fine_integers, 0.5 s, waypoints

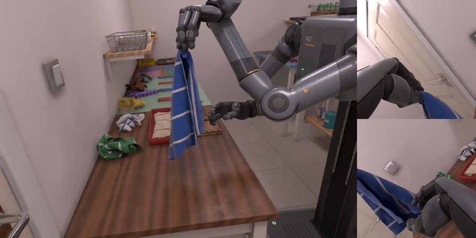R 482 72 1005, 59 81 0, 81 -59 0, 27, tips 17 25 123, 25 68 125, 6 69 124, -14 68 121. L 592 145 1254, 39 42 -82, -56 -59 -58, 0, tips 16 -38 125, 24 -53 126, 6 -52 126, -13 -48 121. Base. Camera 632 783 1325, -1 -91 -41, -100 5 -8
48153,7169,100537,-16486,-8441,-16574,2714,1699,2477,12339,2542,6784,12462,560,6898,12448,-1447,6824,12139,59168,14465,125360,-23728,9420,-2969,0,1573,-3814,12491,2396,-5277,12555,560,-5162,12553,-1261,-4763,12120,0,0,0

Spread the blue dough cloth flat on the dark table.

49667,10532,100877,-16627,-8295,-16694,2632,1699,2546,12316,2528,6829,12437,560,6869,12421,-1401,6816,12141,59177,14478,125356,-23732,9418,-2973,0,2015,-7075,11046,2184,-3331,11706,560,-4201,12060,-1311,-4808,12117,0,0,0
